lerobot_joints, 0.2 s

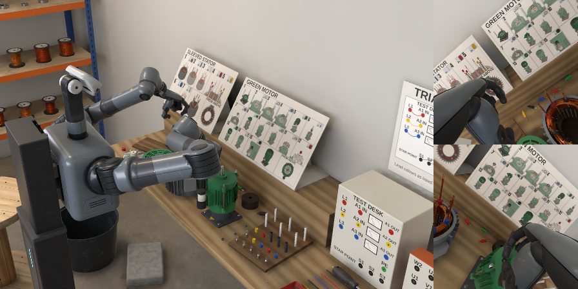R joints 97 68 -92 134 60 -71 93, 517 -63 224, -1 -1 -100, 100 3 -1, 0, tips 17 34 108, 25 55 109, 6 45 66, -13 42 58. L joints 34 62 -12 128 53 -100 52, 547 261 289, -1 0 -100, -99 -11 1, 28, tips 17 -16 108, 27 -78 109, 6 -44 75, -13 -40 66. Torso joints 610. Base. Camera -403 -1595 1292, 46 74 -48, 85 -53 0
{"right_j1.pos": 97.5, "right_j2.pos": 68.3, "right_j3.pos": -91.7, "right_j4.pos": 134.0, "right_j5.pos": 60.2, "right_j6.pos": -71.3, "right_j7.pos": 92.8, "right_grip.pos": 0, "right_thumb_x.pos": 16.8, "right_thumb_y.pos": 34.0, "right_thumb_z.pos": 107.5, "right_index_x.pos": 24.7, "right_index_y.pos": 55.4, "right_index_z.pos": 108.6, "right_middle_x.pos": 5.6, "right_middle_y.pos": 44.8, "right_middle_z.pos": 65.5, "right_ring_x.pos": -13.4, "right_ring_y.pos": 41.9, "right_ring_z.pos": 58.1, "left_j1.pos": 34.4, "left_j2.pos": 61.6, "left_j3.pos": -12.3, "left_j4.pos": 127.7, "left_j5.pos": 52.9, "left_j6.pos": -100.4, "left_j7.pos": 52.0, "left_grip.pos": 30, "left_thumb_x.pos": 16.9, "left_thumb_y.pos": -15.7, "left_thumb_z.pos": 107.7, "left_index_x.pos": 26.8, "left_index_y.pos": -77.5, "left_index_z.pos": 109.4, "left_middle_x.pos": 5.6, "left_middle_y.pos": -43.7, "left_middle_z.pos": 74.6, "left_ring_x.pos": -13.1, "left_ring_y.pos": -40.5, "left_ring_z.pos": 66.3, "t1.pos": 609.7, "forward.pos": 0.0, "left.pos": 0.0, "turn_left.pos": 0.0}

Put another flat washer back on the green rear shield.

{"right_j1.pos": 95.7, "right_j2.pos": 66.7, "right_j3.pos": -92.6, "right_j4.pos": 133.6, "right_j5.pos": 56.8, "right_j6.pos": -70.4, "right_j7.pos": 94.2, "right_grip.pos": 0, "right_thumb_x.pos": 18.2, "right_thumb_y.pos": 37.3, "right_thumb_z.pos": 105.4, "right_index_x.pos": 24.7, "right_index_y.pos": 52.4, "right_index_z.pos": 106.9, "right_middle_x.pos": 5.6, "right_middle_y.pos": 44.9, "right_middle_z.pos": 65.5, "right_ring_x.pos": -13.3, "right_ring_y.pos": 41.9, "right_ring_z.pos": 58.1, "left_j1.pos": 34.5, "left_j2.pos": 61.6, "left_j3.pos": -12.4, "left_j4.pos": 127.7, "left_j5.pos": 52.9, "left_j6.pos": -100.5, "left_j7.pos": 52.0, "left_grip.pos": 30, "left_thumb_x.pos": 17.0, "left_thumb_y.pos": -15.7, "left_thumb_z.pos": 107.7, "left_index_x.pos": 26.9, "left_index_y.pos": -77.9, "left_index_z.pos": 109.3, "left_middle_x.pos": 5.6, "left_middle_y.pos": -43.9, "left_middle_z.pos": 74.4, "left_ring_x.pos": -13.3, "left_ring_y.pos": -40.6, "left_ring_z.pos": 66.0, "t1.pos": 609.7, "forward.pos": 0.0, "left.pos": 0.0, "turn_left.pos": 0.0}
